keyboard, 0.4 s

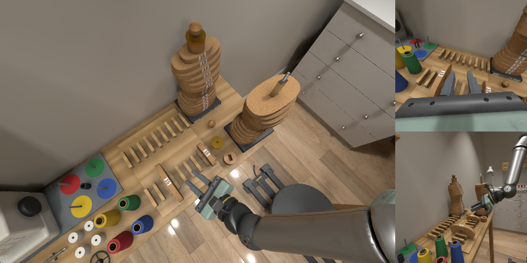R -25 587 53, -68 44 59, 56 -21 80, 26. Base. Camera 756, -2 94 34, 100 2 0

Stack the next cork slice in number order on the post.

> a37 f57 s53 k12 e15 j2
